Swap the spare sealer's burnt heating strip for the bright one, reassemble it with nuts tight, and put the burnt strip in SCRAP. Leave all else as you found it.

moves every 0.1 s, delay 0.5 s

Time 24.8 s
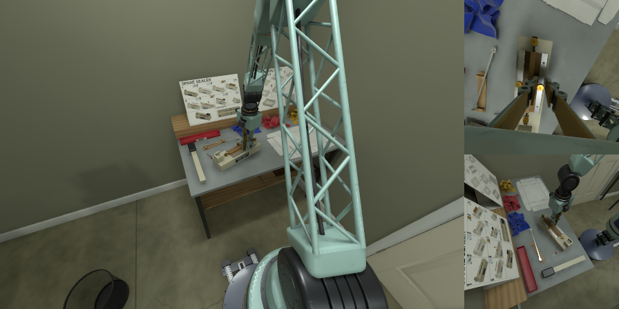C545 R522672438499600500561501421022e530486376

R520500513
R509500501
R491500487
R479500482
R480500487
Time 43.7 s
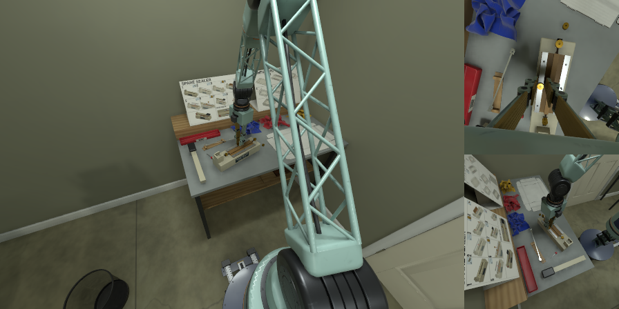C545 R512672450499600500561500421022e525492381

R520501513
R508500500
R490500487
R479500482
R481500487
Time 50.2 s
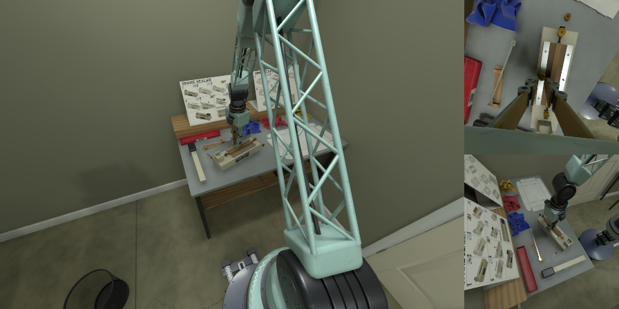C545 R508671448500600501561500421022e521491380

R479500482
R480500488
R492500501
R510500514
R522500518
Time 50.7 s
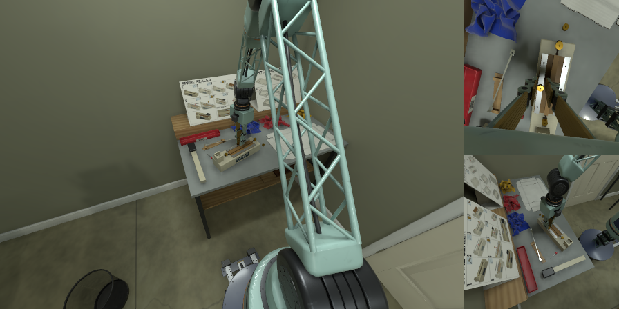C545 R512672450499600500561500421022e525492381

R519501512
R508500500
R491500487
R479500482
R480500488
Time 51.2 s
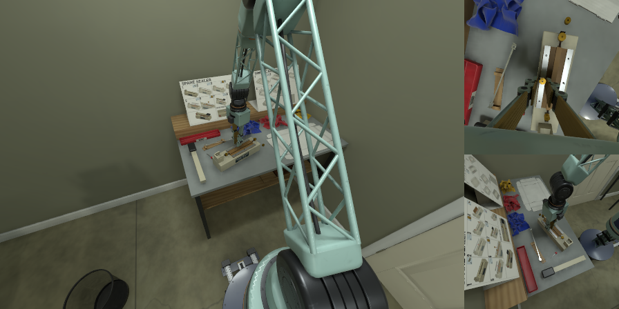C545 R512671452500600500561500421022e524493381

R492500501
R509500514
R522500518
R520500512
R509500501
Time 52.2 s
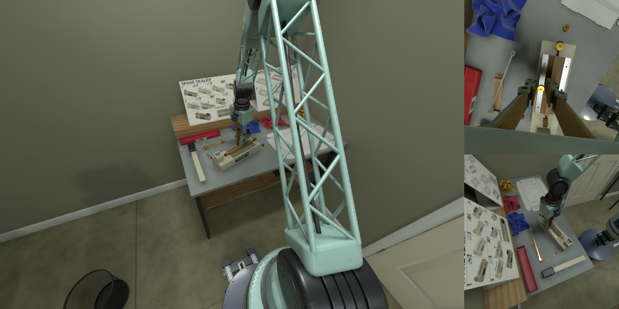C545 R514672452499600499561500421022e526493382

R500500500
hold
R500500500500500500488
hold
hold
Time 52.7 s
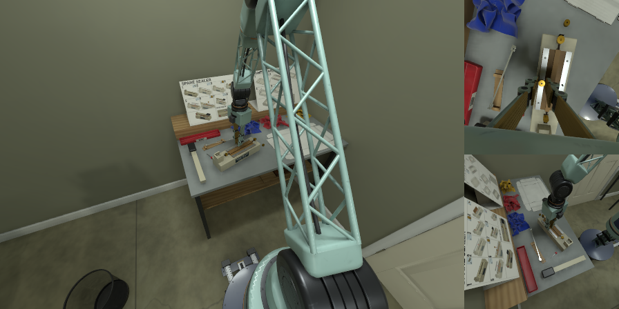C545 R511671450500600500561500421022e524492381

hold
hold
hold
R500499500
R500496500
R500496500
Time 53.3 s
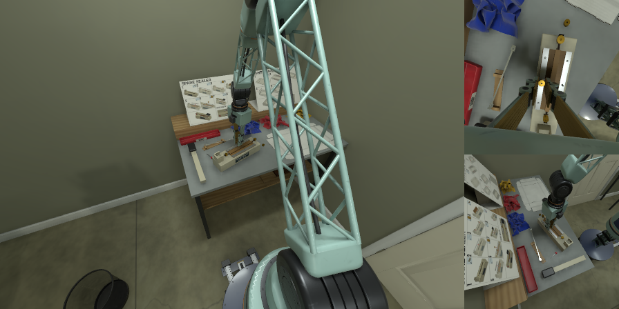C545 R511671450500600500561500421018e524492381

hold
R500500500
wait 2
R500498500
R500494500
R499489501
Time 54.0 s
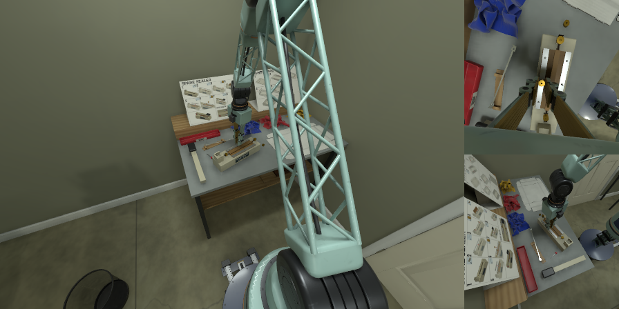C545 R511670450500600500561500421018e524491380

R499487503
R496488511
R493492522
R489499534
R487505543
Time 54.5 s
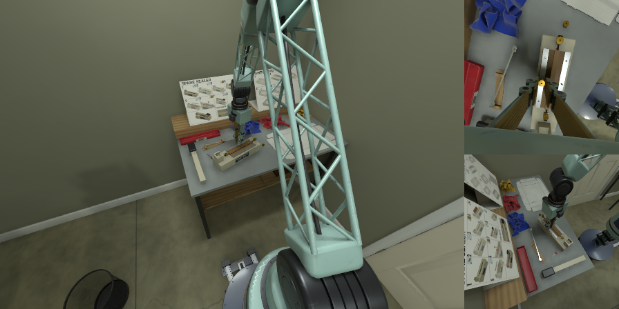C545 R511668450500600500561500421018e524490379

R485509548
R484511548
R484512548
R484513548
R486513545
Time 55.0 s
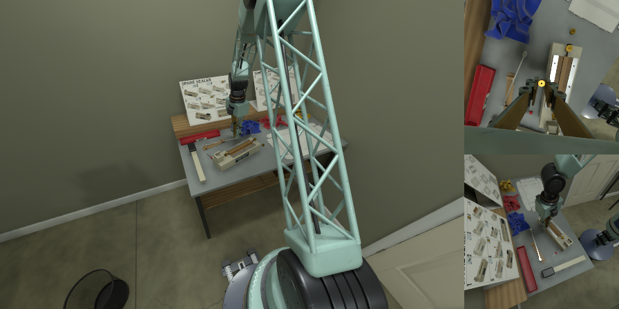C545 R506665464500600498561499421019e522496384

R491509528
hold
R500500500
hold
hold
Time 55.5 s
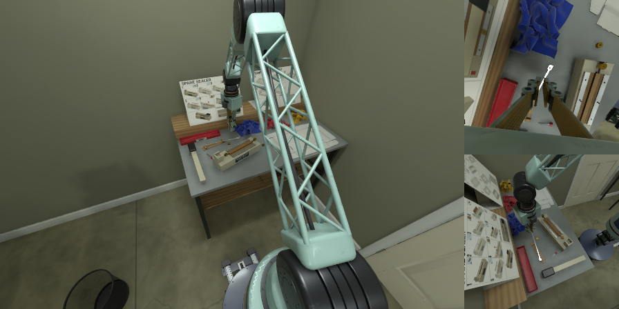C545 R498670489501600497561498421009e517516397

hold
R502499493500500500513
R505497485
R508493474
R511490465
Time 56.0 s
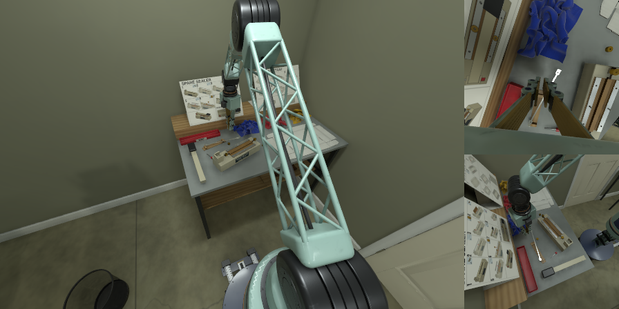C545 R497672491500600500561500421009e517517398

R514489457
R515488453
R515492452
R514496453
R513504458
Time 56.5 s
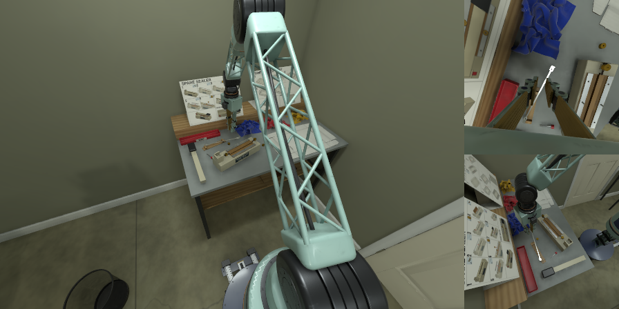C545 R501669481500600501561501421022e519508392

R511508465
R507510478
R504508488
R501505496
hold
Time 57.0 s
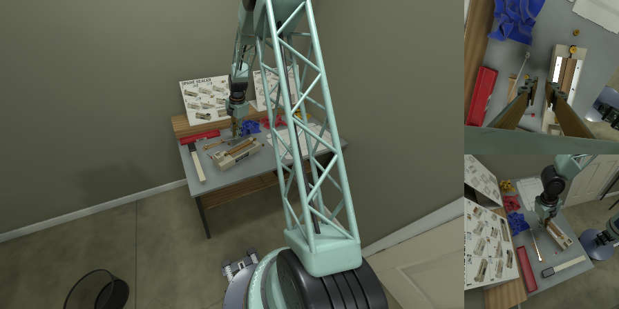C545 R509666457499600502561502421022e523492380

hold
hold
R500505500
R500509500
R500510501
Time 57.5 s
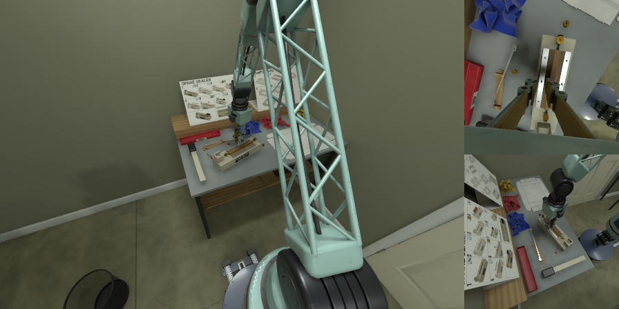C545 R511670450500600500561500421022e524491380

R500508501
R500505501501501500500
hold
hold
R500500499500499500486
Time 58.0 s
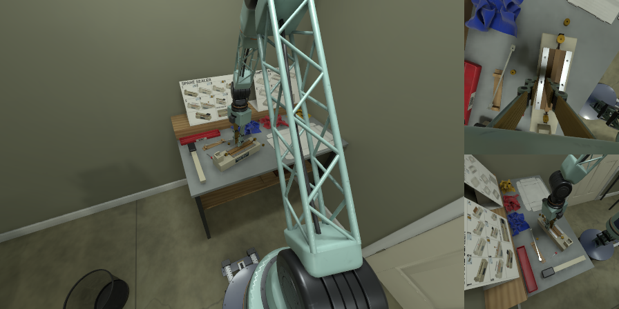C545 R511673450500600499561500421022e523493381

hold
R500500500500500500500
hold
hold
hold
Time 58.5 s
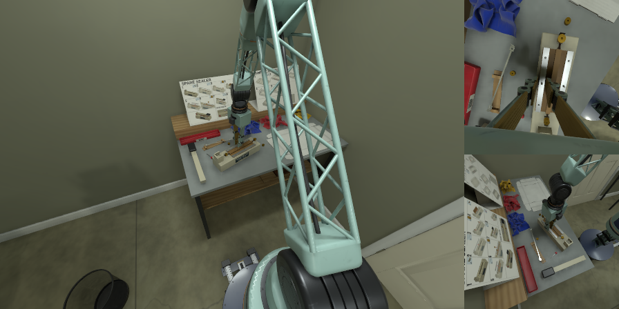C545 R511674450500600500561500421022e523494382

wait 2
R500497500
R500494500
R500488500
R500484500
R497482501
R492485503
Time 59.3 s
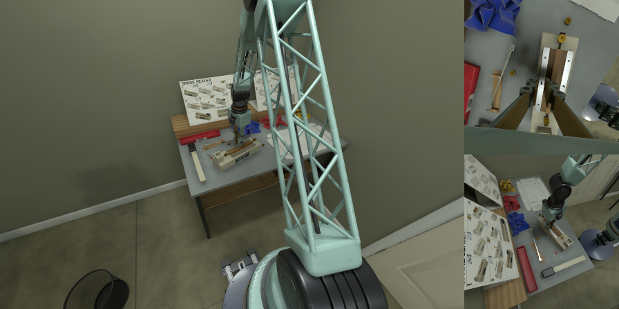C545 R511674450500600500561500421015e523493382

R481491507
R470498511
R465511513
R468522512
R478531509
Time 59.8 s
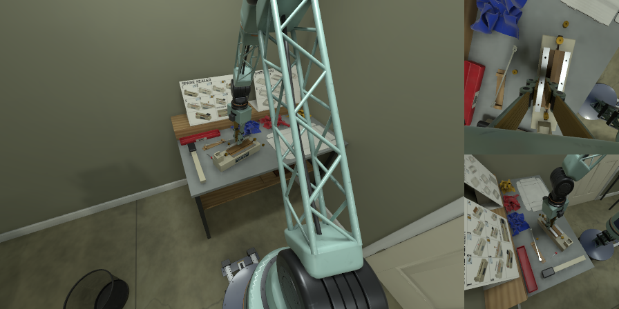C545 R510667450500600501561501421015e523489378

R488535505
R495536502
R499533500
R501526499
R501520499
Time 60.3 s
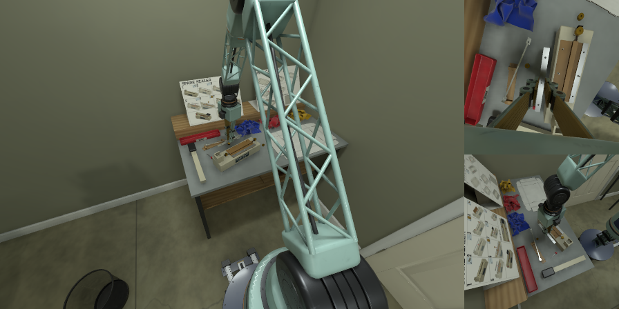C545 R495671456501600499561498421015e513498383

R501513500
R501507500
R500502500
hold
hold
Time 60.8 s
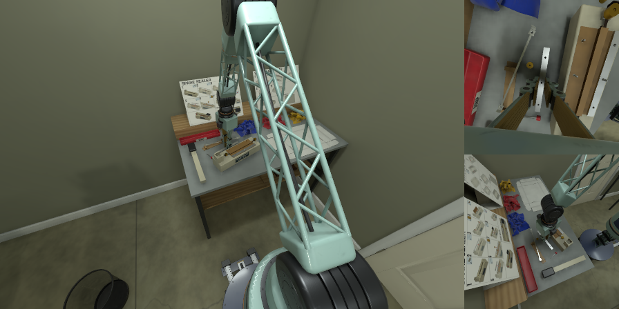C545 R493688457500600500561500421015e510508390

hold
R500500500500500500510
R500500500500500500506
hold
hold
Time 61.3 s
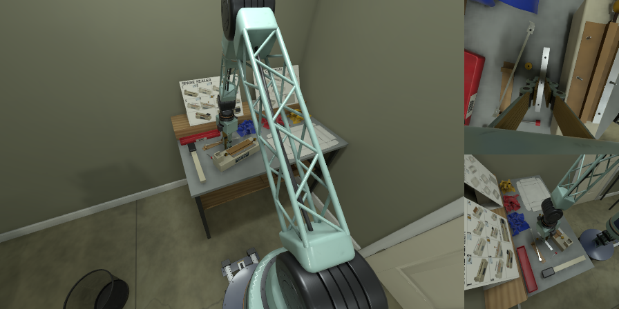C545 R493691457500600500561500421015e510509391

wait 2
R500496500
R500490500
R500479500
R501469500
R504461497
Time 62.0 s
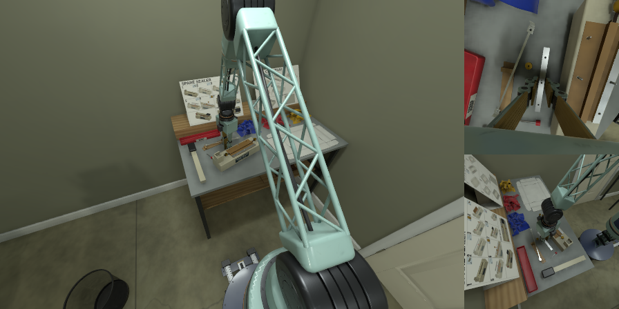C545 R493691457500600500561500421022e510509391

R508457494
R517463487
R527473481
R537486475
R542496471
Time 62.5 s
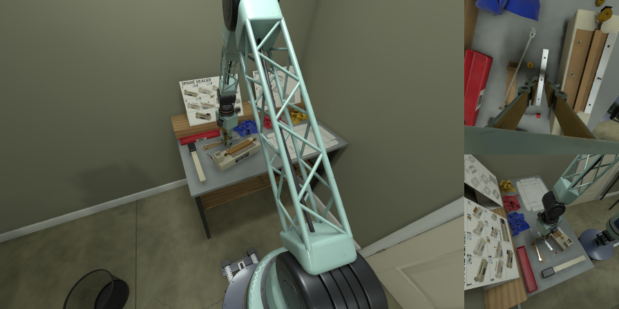C545 R493678456500600501561501421022e512500385

R541505472
R536509475
R524511484
R512510491
R505506496
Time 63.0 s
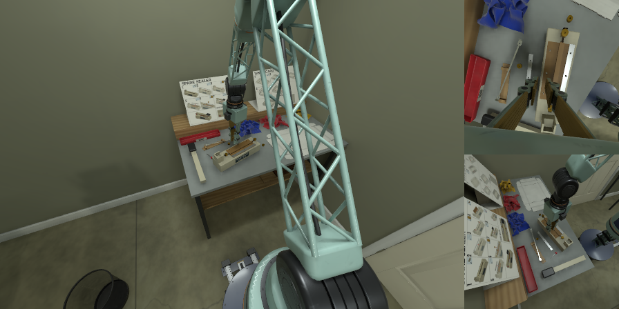C545 R509665446499600502561502421022e523486375

hold
hold
hold
R500504500
R500508500
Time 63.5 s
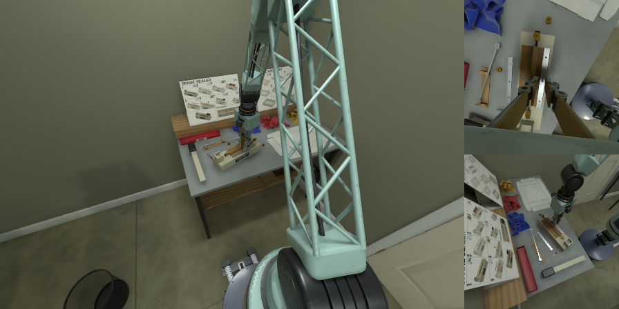C545 R520670438499600501561501421022e529485375

R500510501
R500509500
R500506500
hold
hold
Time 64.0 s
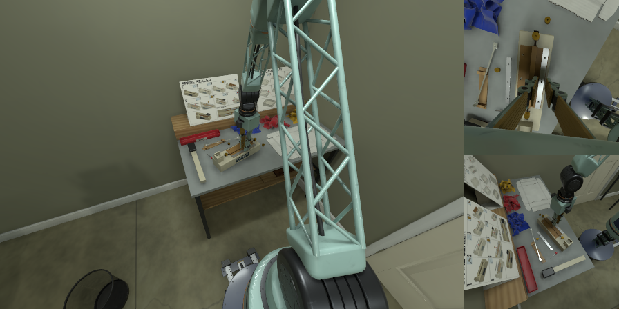C545 R520671438500600500561500421022e529486376

R500500500500500500487
hold
hold
hold
hold
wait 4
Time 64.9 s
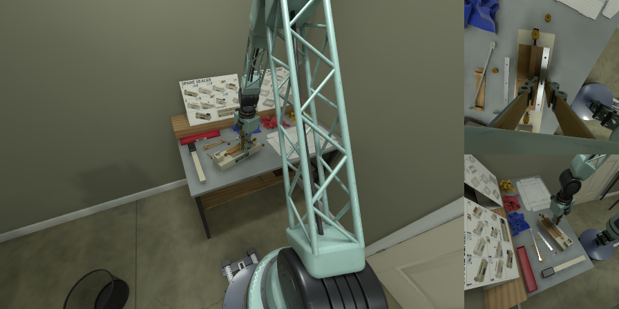C545 R520674438500600500561500421022e529488378

hold
R500497500
R500494500
R500488500
R500485500
R501483503
R503484508
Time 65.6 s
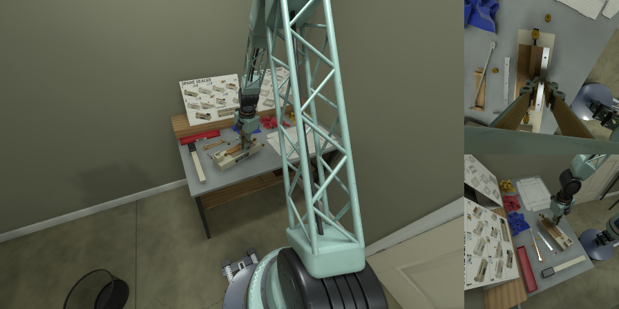C545 R520674438500600500561500421015e529488377

R508488519
R512494530
R516499540
R519501546
R521502549
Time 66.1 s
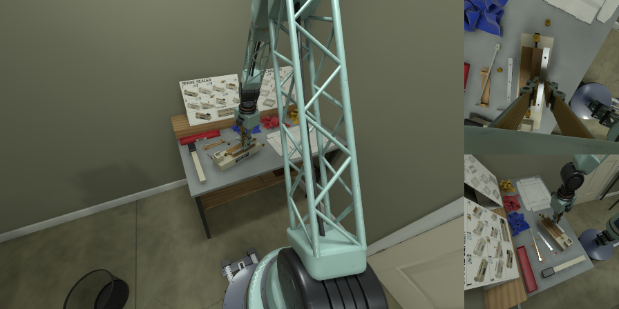C545 R521666439500600500561500421015e530483374

R520503549
R520505548
R519509545
R515515538
R511521527
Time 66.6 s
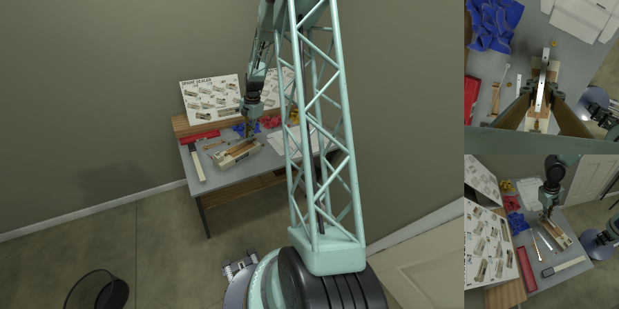C545 R529664460500600498561499421015e536493383

R505528514
R502533505
R500534501
R500532499
R499526499
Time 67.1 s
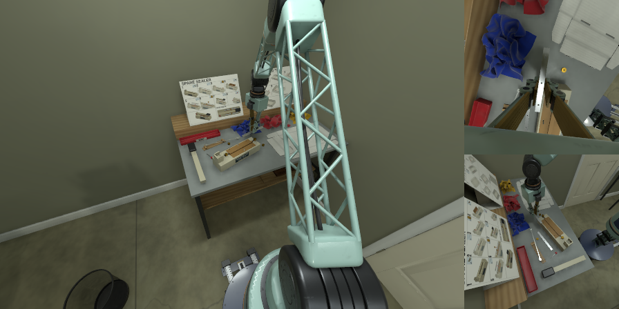C545 R538670482499600498561498421015e541508395

R499520500
R500512500
R500507500
hold
hold
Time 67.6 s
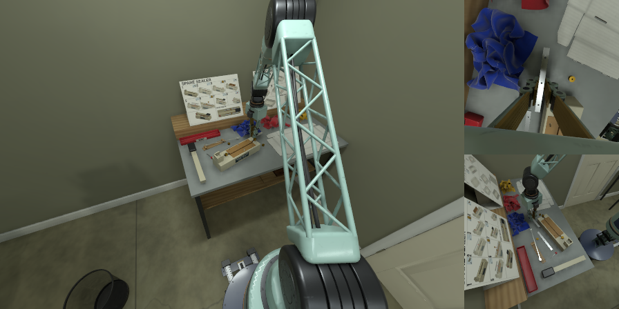C545 R539687483500600499561500421015e541518401

hold
R500501500500500500510
R500501500500500500506
hold
hold
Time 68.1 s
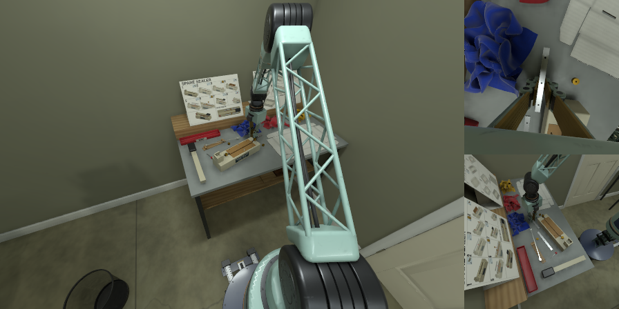C545 R539691483500600500561500421015e541520402

hold
hold
hold
hold
R500496500
R500490499
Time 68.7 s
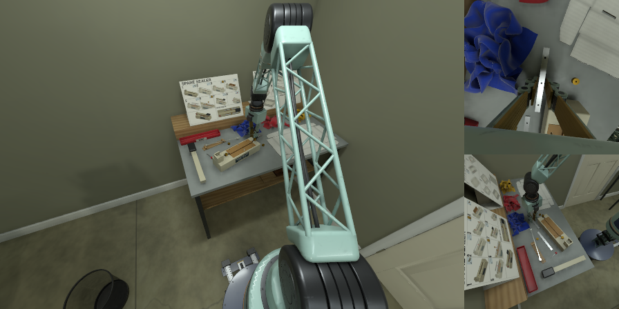C545 R539691483500600500561500421022e541520402

R499478499
R499468499
R497458496
R495456491
R489463482
R483474472
R477486462
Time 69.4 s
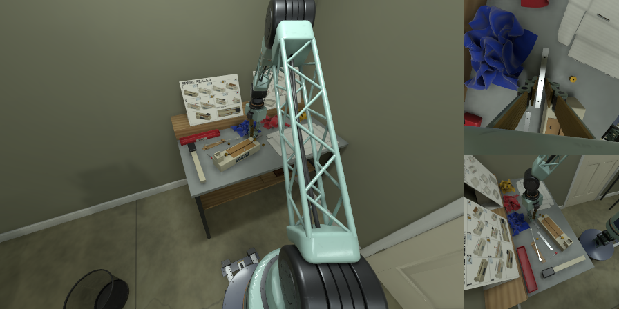C545 R538682483500600501561501421022e541514399

R474494456
R472499454
R473501455
R475505458
R478509462
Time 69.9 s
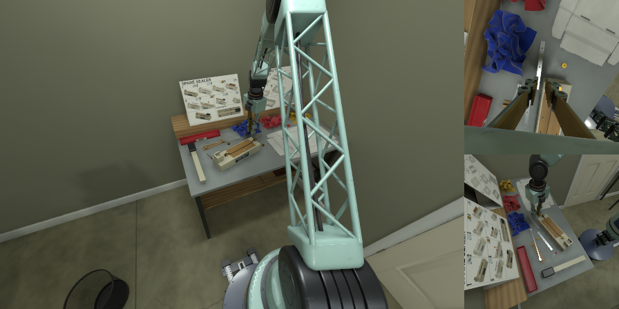C545 R531666471500600502561501421022e537497387

R485509474
R492507485
R496505494
hold
R500500500
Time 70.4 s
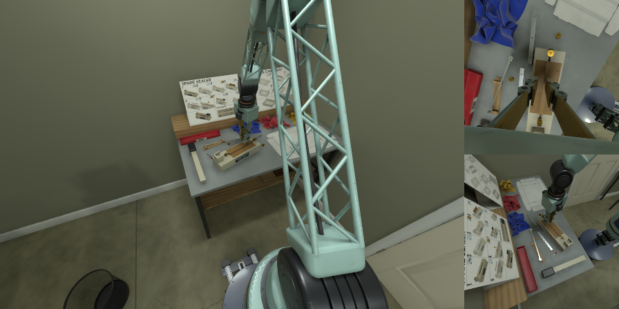C545 R518667448501600502561501421022e528487377

hold
hold
R500502500
R500505500
R500508501
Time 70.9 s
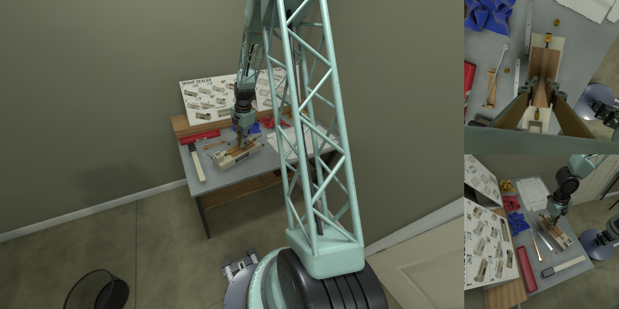C545 R515669444500600500561500421022e526488377

R500510501
R500509500
R500506500
R501503500
hold
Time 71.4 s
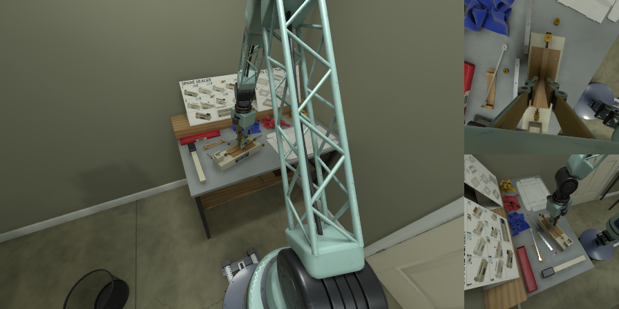C545 R515671444500600500561500421022e526489378

R500501500
R499500500500500500486
hold
hold
R500501500
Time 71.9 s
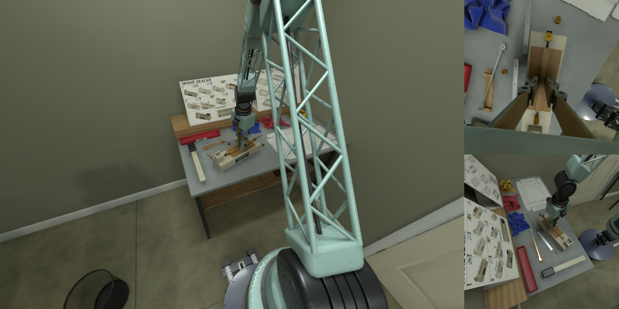C545 R516674444500600500561500421022e526491380

hold
hold
hold
hold
R500498500
R500494500
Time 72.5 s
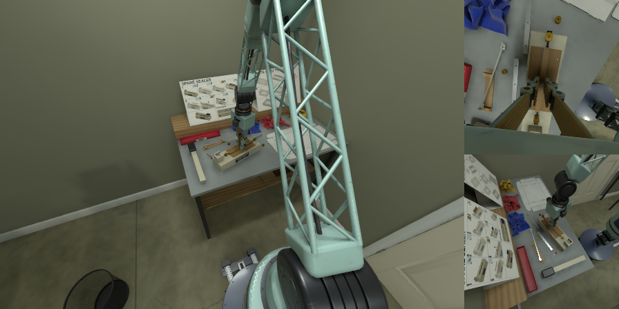C545 R515674444500600500561500421013e526491380

R500489500
R500485500
R502483498
R506484495499500500500
R515488488
R525493481
R534498475
R537505472
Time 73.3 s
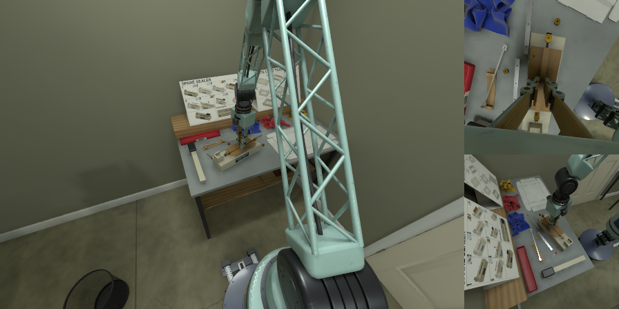C545 R516669444500600500561500421013e527487376

R533513475
R526522480
R516531487
R508535493
R502534498
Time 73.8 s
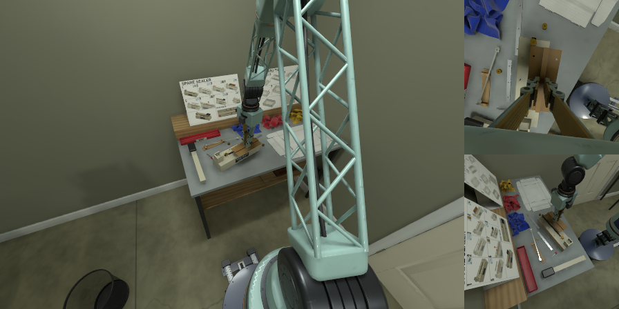C545 R528665435499600501561501421013e536480371

R500531500
R500525500
R500519500
R500512500
R500506500
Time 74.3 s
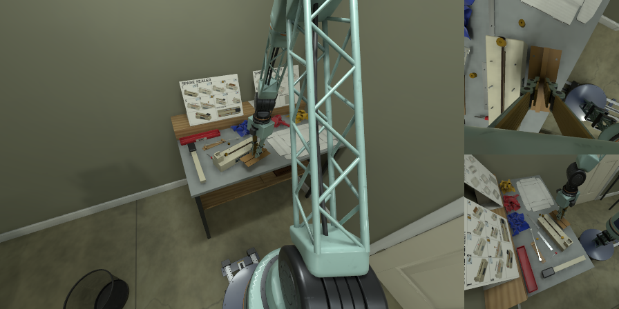C545 R538679427499600499561500421013e540489379

R500502500
hold
hold
R500500500500500500510
R500501500500500500509
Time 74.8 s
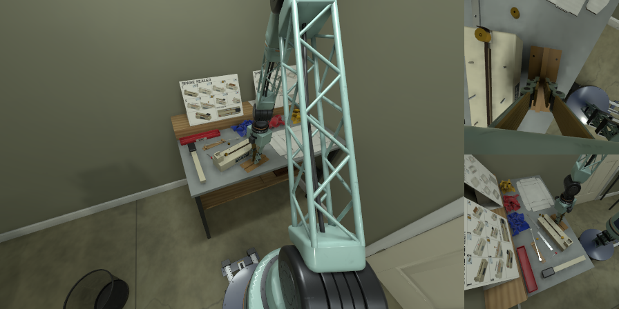C545 R538690427500600499561500421013e540495385

hold
hold
hold
hold
hold
hold
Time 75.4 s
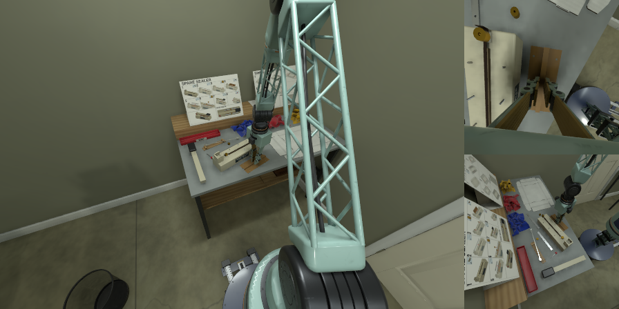C545 R538690427500600500561500421016e540495385

R500496500
R500491500500500500505
R499482500
R498474500500501500500
R494465500500502500500
R489460500499503500500
R480463500499505500500
R471470500499508500500
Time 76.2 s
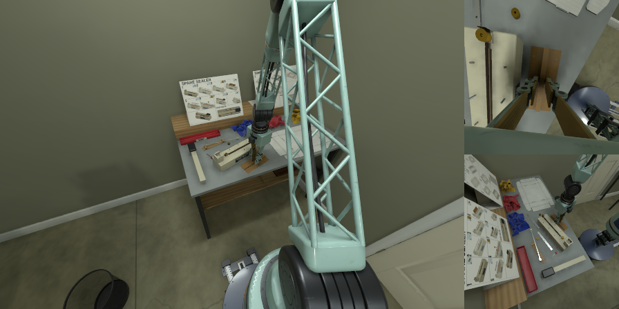C545 R538688427500600500561500421024e540492383

R462481500499510500500
R455490500499512500500
R451498500500513500500
R450500499500514501500
R453502499500513501500
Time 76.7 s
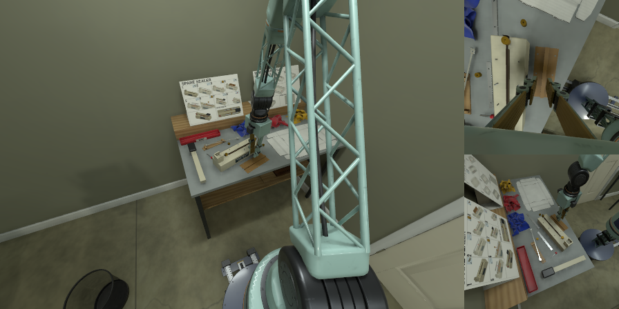C545 R531669427500600500556500417027e535480370

R457503500500511502500
R468503500500508502500
R480502500500506502500
R490501500
hold
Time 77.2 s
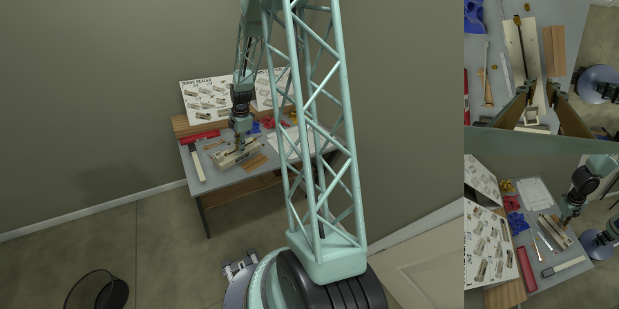C545 R507665427501600500534500406027e518480367

R501500500
hold
hold
R500502500
R500505500
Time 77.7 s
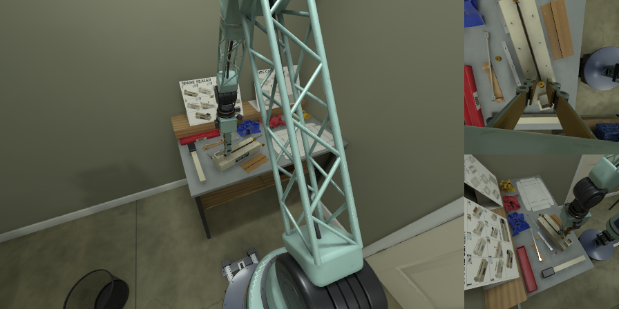C545 R494666426501600500523500403027e512481367

R500510500
R500512500
R500510500
R500507500
hold
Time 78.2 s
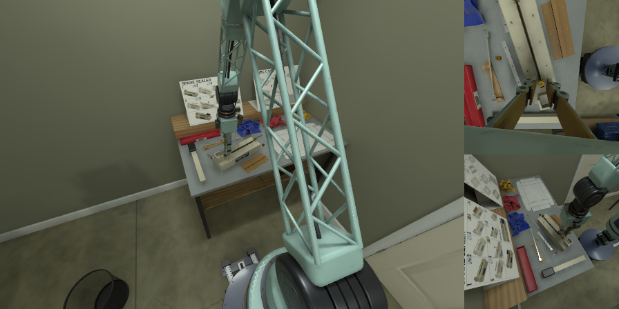C545 R494667426500600500524500403027e512482368

R500501500
R500500500500500500473
hold
hold
hold
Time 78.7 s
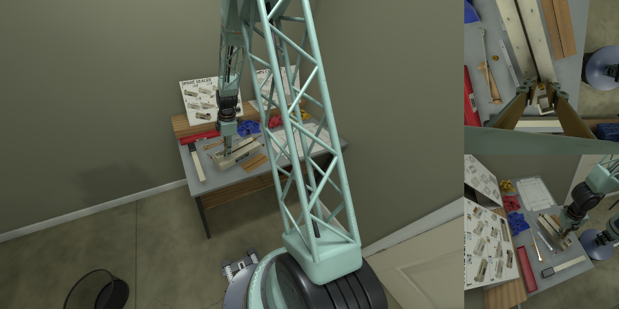C545 R494672426500600500524500403027e512484370

hold
hold
R500499501500489500500
R500499502500478500500
R499499502500473500500
